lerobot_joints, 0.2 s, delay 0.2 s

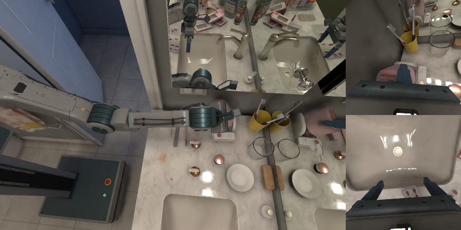R joints 48 0 68 0 -116 0, 724 -240 70, 0 0 -100, 0 -100 0, 110. L joints 57 -3 50 -29 -66 3, 910 286 143, 64 39 -66, 15 -91 -40, 0. Torso joints 744. Camera 726 -31 755, -7 45 -89, 100 9 -3
{"right_j1.pos": 47.7, "right_j2.pos": 0.0, "right_j3.pos": 68.0, "right_j4.pos": -0.1, "right_j5.pos": -115.6, "right_j6.pos": 0.0, "right_grip.pos": 100, "left_j1.pos": 56.8, "left_j2.pos": -3.1, "left_j3.pos": 50.4, "left_j4.pos": -28.9, "left_j5.pos": -66.3, "left_j6.pos": 3.4, "left_grip.pos": 0, "t1.pos": 743.8}

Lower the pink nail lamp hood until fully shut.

{"right_j1.pos": 47.7, "right_j2.pos": 0.0, "right_j3.pos": 68.0, "right_j4.pos": -0.1, "right_j5.pos": -115.6, "right_j6.pos": 0.0, "right_grip.pos": 100, "left_j1.pos": 52.5, "left_j2.pos": -3.7, "left_j3.pos": 52.5, "left_j4.pos": -29.8, "left_j5.pos": -69.4, "left_j6.pos": 11.6, "left_grip.pos": 0, "t1.pos": 743.8}
